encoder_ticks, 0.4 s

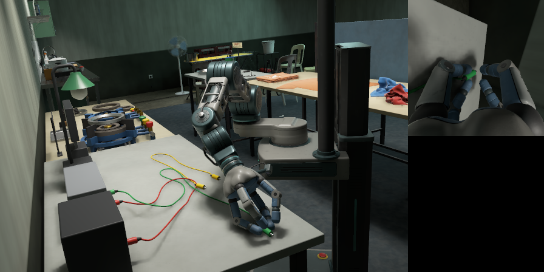R joints 10 -90 53 78 -38 8 14, 122 588 29, -51 60 -62, 25 79 56, 31, tips 0 -26 157, 25 0 156, 0 24 157, -25 0 156. Torso joints 538. Base. Camera 61 1387 502, 23 -93 -29, -97 -21 -10
2158,1025,2648,2937,1618,2138,2210,31,0,-26,157,25,0,156,0,24,157,-25,0,156,538,0,0,2048

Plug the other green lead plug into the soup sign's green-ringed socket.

2157,1027,2657,2937,1618,2131,2204,21,0,-20,155,18,0,155,0,17,154,-18,0,154,538,0,0,2048
